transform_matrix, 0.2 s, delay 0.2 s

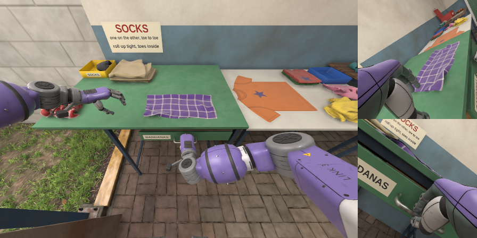R 506 -28 726, 47 0 -88, 88 -1 47, 0, tips 16 41 122, 21 53 124, 4 54 124, -13 56 122. L 581 284 913, 24 -29 -93, -59 72 -38, 52, tips 15 -14 125, 21 -80 125, 4 -80 126, -13 -81 121. Base. Head 0 48. Camera 174 0 1285, 67 0 -74, 0 -100 0
right matrix: 0.007 0.883 0.469 0.506 1.000 -0.007 -0.002 -0.028 0.002 0.469 -0.883 0.726; gripper: 0.000; thumb: 0.016 0.041 0.122; index: 0.021 0.053 0.124; middle: 0.004 0.054 0.124; ring: -0.013 0.056 0.122
left matrix: -0.774 -0.587 0.237 0.581 -0.633 0.718 -0.291 0.284 0.000 -0.375 -0.927 0.913; gripper: 0.052; thumb: 0.015 -0.014 0.125; index: 0.021 -0.080 0.125; middle: 0.004 -0.080 0.126; ring: -0.013 -0.081 0.121
base: 0.000 0.000 0.000
head: -0.001 0.837

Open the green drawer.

right matrix: 0.007 0.887 0.461 0.496 1.000 -0.007 -0.002 -0.027 0.002 0.461 -0.887 0.729; thumb: 0.019 0.063 0.112; index: 0.020 0.043 0.119; middle: 0.004 0.051 0.122; ring: -0.012 0.052 0.120
left matrix: -0.774 -0.587 0.238 0.581 -0.633 0.718 -0.291 0.284 0.000 -0.375 -0.927 0.913; thumb: 0.015 -0.013 0.125; index: 0.021 -0.081 0.125; middle: 0.004 -0.079 0.126
head: -0.001 0.835
